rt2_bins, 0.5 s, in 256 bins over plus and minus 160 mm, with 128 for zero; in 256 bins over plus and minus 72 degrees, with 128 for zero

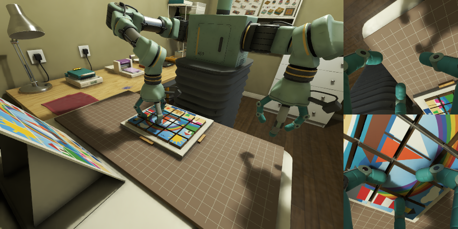R 475 -16 40, 1 0 -100, 100 7 1, 50, tips 0 -32 132, 30 15 135, -30 15 134. L 352 368 117, -2 0 -100, 100 7 -2, 61, tips 0 39 140, 33 -19 140, -33 -19 140. Base. Camera 845 359 377, -68 -52 -52, -63 78 4

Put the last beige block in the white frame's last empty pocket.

0 128 128 138 128 128 128 146 128 124 135 129 130 130 126 131 131 128 128 128 128 128 128 145 128 128 128 128 128 128 128 128 128 128 128 128
